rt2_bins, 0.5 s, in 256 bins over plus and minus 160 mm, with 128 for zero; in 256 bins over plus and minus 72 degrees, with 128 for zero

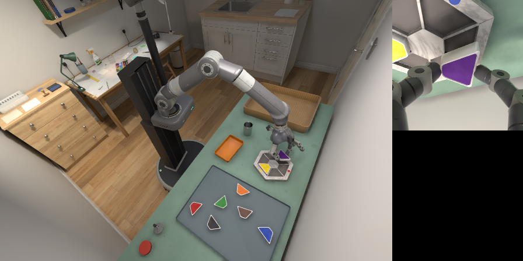R 780 -29 83, 27 -24 -93, 64 77 -1, 42, tips 0 -34 176, 30 105 171, 0 32 178, -30 106 170. Base. Camera 693 -658 987, -38 53 -76, 89 42 -15

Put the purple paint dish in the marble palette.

0 128 129 121 129 128 127 209 128 128 128 128 128 128 128 128 128 128 128 128 128 128 128
